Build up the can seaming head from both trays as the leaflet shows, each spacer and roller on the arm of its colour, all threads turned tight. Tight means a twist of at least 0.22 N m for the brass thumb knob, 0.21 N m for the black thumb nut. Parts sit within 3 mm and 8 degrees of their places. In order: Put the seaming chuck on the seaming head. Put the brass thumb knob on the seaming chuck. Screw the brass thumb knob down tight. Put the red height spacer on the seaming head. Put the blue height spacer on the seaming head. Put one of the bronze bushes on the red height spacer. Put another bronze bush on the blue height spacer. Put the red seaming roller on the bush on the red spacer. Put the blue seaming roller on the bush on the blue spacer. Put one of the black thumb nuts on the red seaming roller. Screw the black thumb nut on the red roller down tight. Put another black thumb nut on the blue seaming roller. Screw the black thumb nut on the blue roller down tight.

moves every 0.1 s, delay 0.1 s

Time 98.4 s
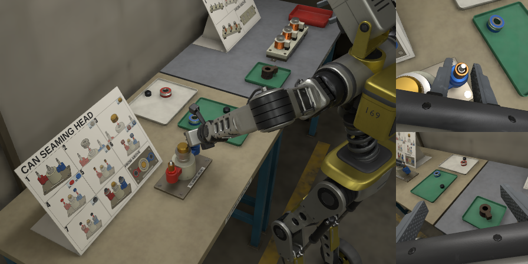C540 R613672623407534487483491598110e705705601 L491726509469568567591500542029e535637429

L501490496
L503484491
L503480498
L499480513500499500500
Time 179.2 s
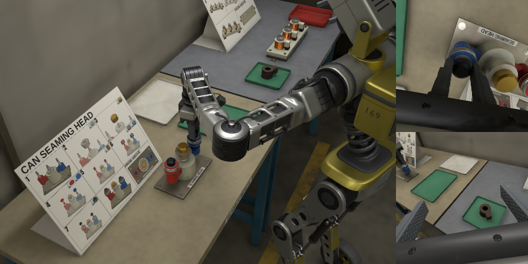C540 R613672623407534487483491598110e705706601 L491722507500600500445500417027e514668439

L499500500500542500500
L499500500501521500500
hold
hold
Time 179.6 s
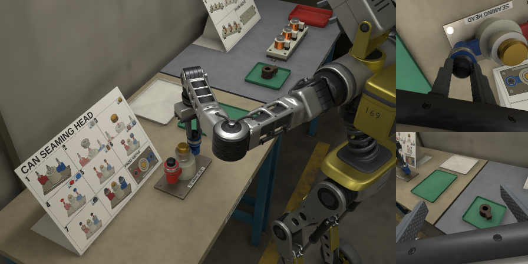C540 R613672624407534487483491598110e705706601 L491722507500600500412500453027e514668439

hold
L499500500500499500510
L499500500500499500509
hold
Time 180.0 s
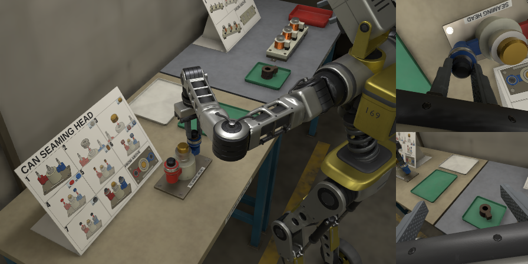C540 R613672623407534487483491598110e705706601 L491722507500600500412500453037e514668439

hold
L501500500500488500500
L501500500500466500500
L500500500500450500500
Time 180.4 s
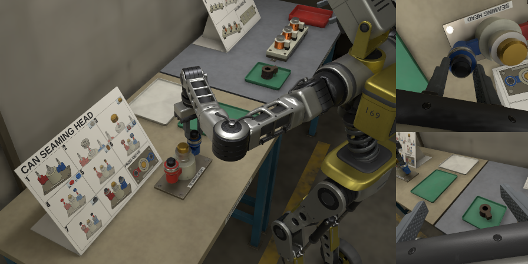C540 R613672623407534487483491598110e705706601 L491722507500600500419500441036e514668439

L500500500500445500500
L500500500500445500500
L500500500500445500500
L500500500500445500500
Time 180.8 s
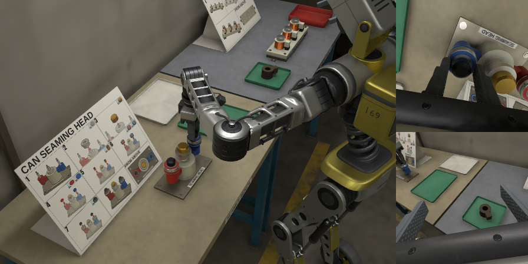C540 R613672623407534487483491598110e705706601 L491722507500600500488500401036e514668439

L500500500500445500500
L500500500500445500500
L500500500500445499500
L500500500500445499500
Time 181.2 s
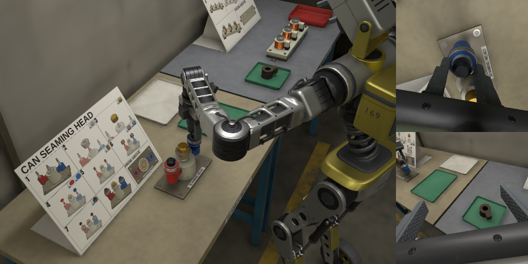C540 R613672623407534487483491598110e705706601 L491722507500600500565500424036e514668439

L500500500500445500500
L500500500500445500500
L500500500500445500500
L500500500499445500500
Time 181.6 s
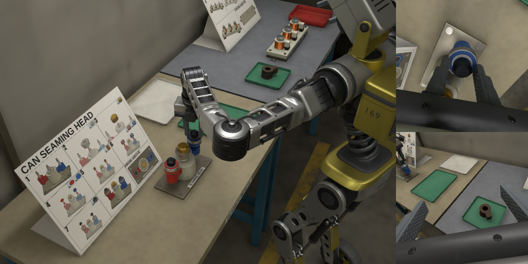C540 R613672623407534487483491598110e705706601 L491722507500600500600500496036e514668438

L500500500499445500500
L500500500500445500500
L500500500500445500500
L500500500500445500500
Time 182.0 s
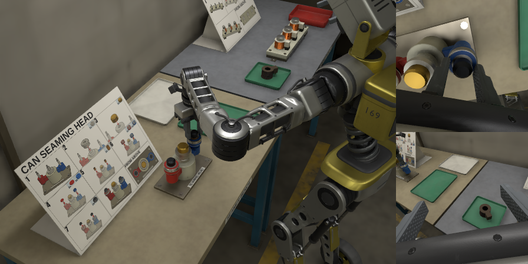C540 R613672623407534487483491598110e705706601 L491722507500600500570500571036e514668439

L500500501500444500500
L500500500500444500500
L500500500500445500500
L500500500500445500500
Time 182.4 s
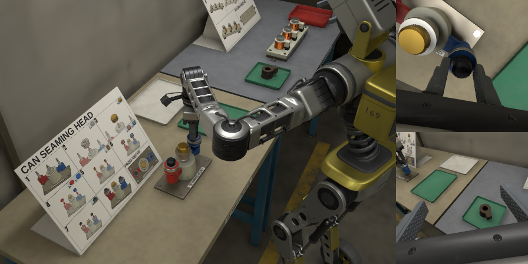C540 R613672623407534487483491598110e705706601 L491722507500600500494500600036e514667439

L500500500500445500500
L500500500500445499500
L500500500500445499500
L500500500499445500500
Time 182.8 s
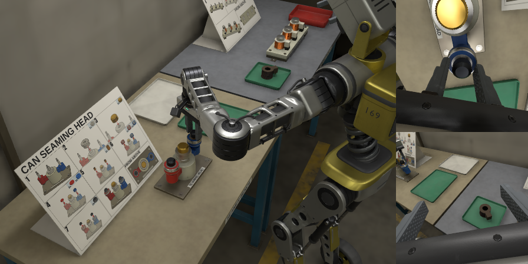C540 R613672623407534487483491598110e705706601 L491722507500600501422500563036e515667438

L500500500499445500500
L500500500500457500500
L500500500500479500500
hold
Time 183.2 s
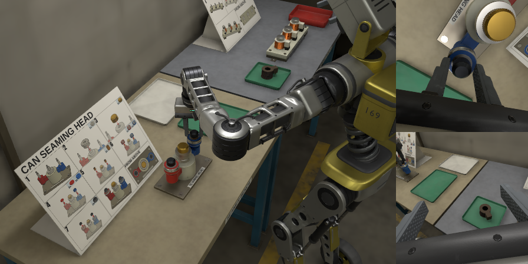C540 R613672624407534487483491598110e705706601 L491722507500600500400500503036e514667439

hold
L500500500500501500464
hold
hold
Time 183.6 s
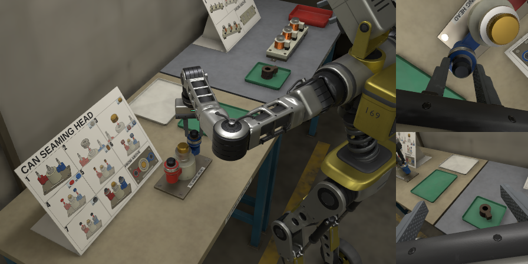C540 R613672623407534487483491598110e705706601 L491722507500600500400500499027e514667439

hold
L500500500500512500500
L500500500500534500500
L500500500500550500500
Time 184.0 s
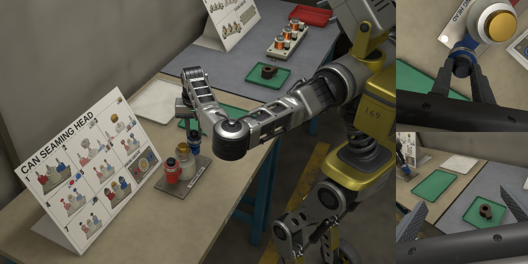C540 R613672623407534487483491598110e705706601 L491722507500600500402500522027e514667439

L500500500500554500500
L500500500500555500500
L500500500500555500500
Re499500500 L500500500501555500500e500503499
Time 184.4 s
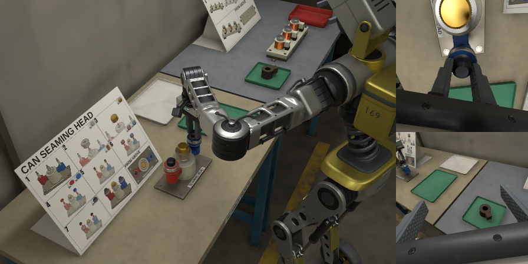C540 R613672623407534487483491598110e705706601 L491722507500600500449500586027e514667439

L500500500501555500500
L500500500500559500500
L500500500500557500500
L500500500501555500500
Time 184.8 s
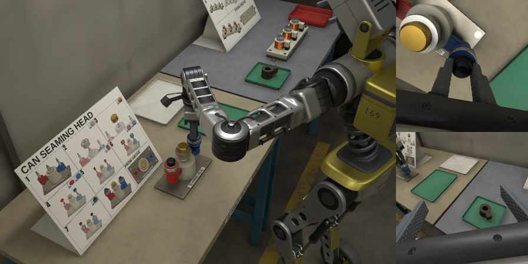C540 R613672623407534487483491598110e705706601 L491722507500600500529500596027e514668439

L500500500501555500500
L500500500500555500500
L500500500500555500500
L500500500500555500500
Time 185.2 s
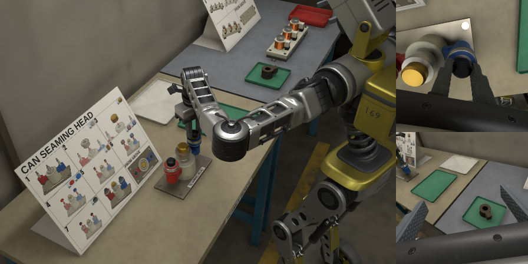C540 R613672623407534487483491598110e705706601 L491722507500600500590500543027e514668439

L500500500500555500500
L500500500500555500500
L500500500500555500500
L500500500500556500500
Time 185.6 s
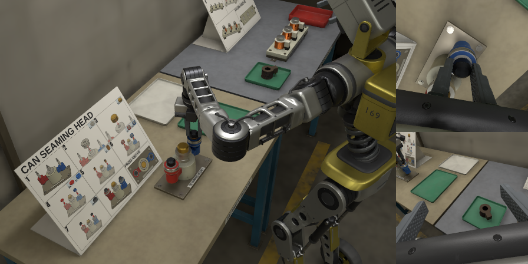C540 R613672623407534487483491598110e705706601 L491722507500600500593500463027e514668439

L500500500500555500500
L500500500500555500500
L500500500500555500500
L500500500500555500500
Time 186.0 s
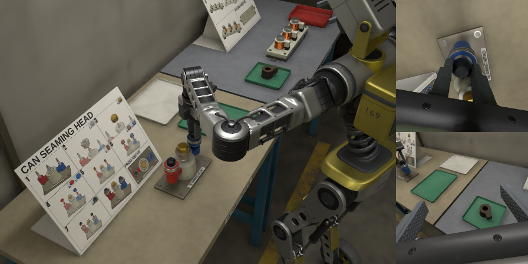C540 R613672623407534487483491598110e705706601 L491722507499600500535500406027e514668439

L500500500500555500500
L500500500500555500500
L500500500500555500500
L500500500500555500500
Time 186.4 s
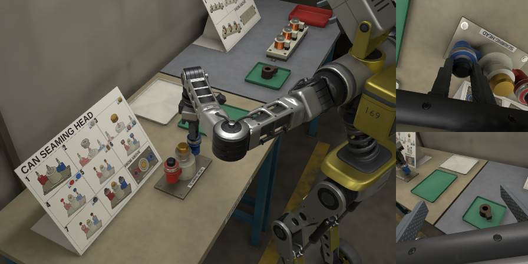C540 R613672623407534487483491598110e705706601 L491722507499600500455500411027e514668439

L500500500500555500500
L500500500500543500500
L500500500500521500500
hold
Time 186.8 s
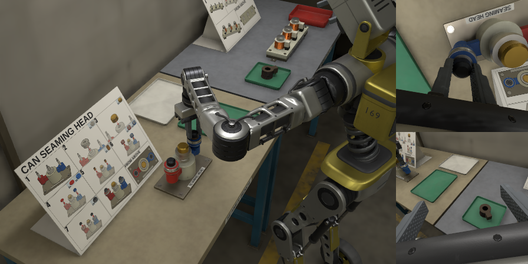C540 R613672623407534487483491598110e705706601 L491723507500600500413500451027e514668439

hold
L500500500500500500510
L500500500500500500509
hold
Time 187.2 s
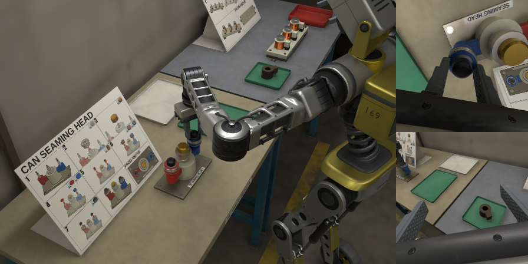C540 R613672623407534487483491598110e705706601 L491723507500600500412500452036e514668439

hold
L500500500500496500500
L500500500500477500500
L500500500500457500500
L500500500500447500500
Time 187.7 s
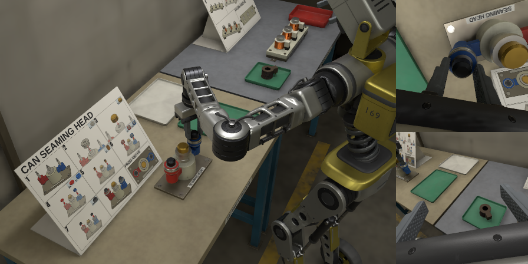C540 R613672623407534487483491598110e705706601 L491723507500600500426500433036e514668439

L500500500500445499500
L500500500500445499500
L500500500500445500500
L500500500500445500500
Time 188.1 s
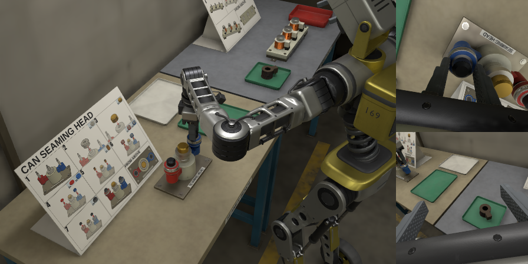C540 R613672623407534487483491598110e705706601 L491722507500600500489500401036e514668439

L500500500500445500500
L500500500500445500500
L500500500500445500500
L500500500500445500500
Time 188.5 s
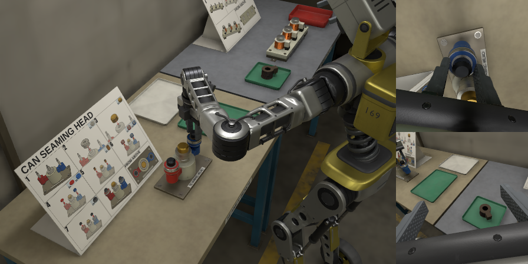C540 R613672623407534487483491598110e705706601 L491723507500600500573500432036e514668439

L500500500500445500500
L500500500500446500500
L500500500500446500500
L500500500500445500500
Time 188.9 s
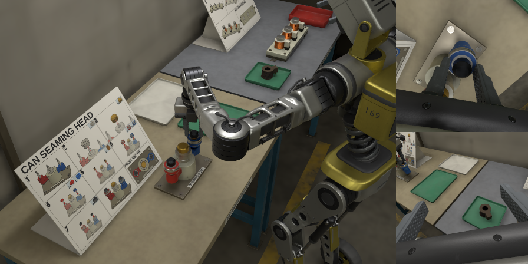C540 R613672623407534487483491598110e705706601 L491723507500600500600500507036e514668439

L500500500500445500500
L500500500500445500500
L500500500500445499500
L500500500500445499500
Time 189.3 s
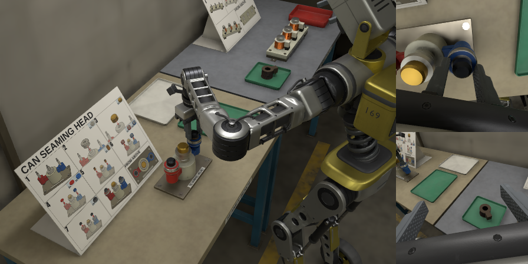C540 R613672623407534487483491598110e705706601 L491723507500600500562500578036e514667439

L500500500499445500500
L500500500499445500500
L500500500500445500500
L500500500500445500500
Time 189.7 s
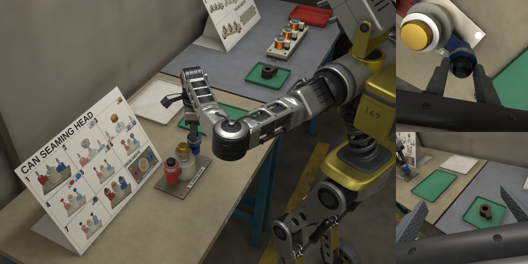C540 R613672624407534487483491598110e705706601 L491723507500600500484500599036e514667439

L500500500500446500500
L500500500500446500500
L500500500500445500500
L500500500500445500500
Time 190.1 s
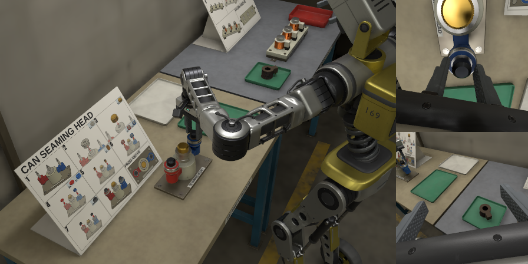C540 R613672623407534487483491598110e705706601 L491722507500600500417500556036e514667438

L500500500500449500500
L500500500500468499500
L500500500500488499500
hold
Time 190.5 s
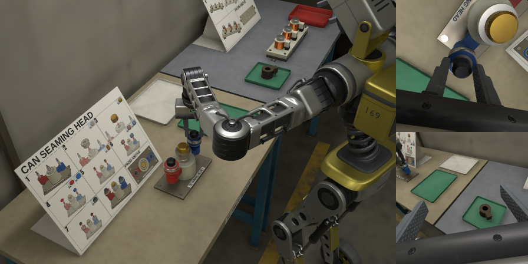C540 R613672623407534487483491598110e705706601 L491723507500600500400500500036e514667439

L500500500500501500464
hold
hold
hold
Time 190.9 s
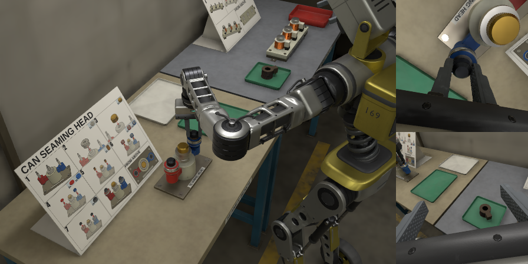C540 R613672623407534487483491598110e705706601 L491723507500600500400500500027e514667439

L500500500500503501500
L500500500500523501500
L500500500500544500500
L500500500500553500500
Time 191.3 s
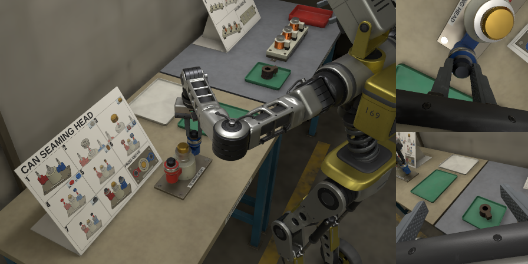C540 R613672623407534487483491598110e705706601 L491723507500600500405500533027e514667439

L500500500500554500500
L500500500500555500500
L500500500500555500500
L500500500500555500500
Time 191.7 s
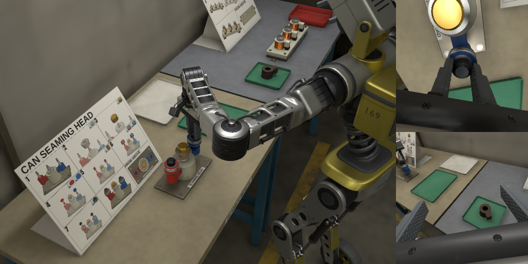C540 R613672623407534487483491598110e705706601 L491723507500600500450500587027e514667439

L500500500501555500500
L500500500501555500500
L500500500500555500500
L500500500500555500500
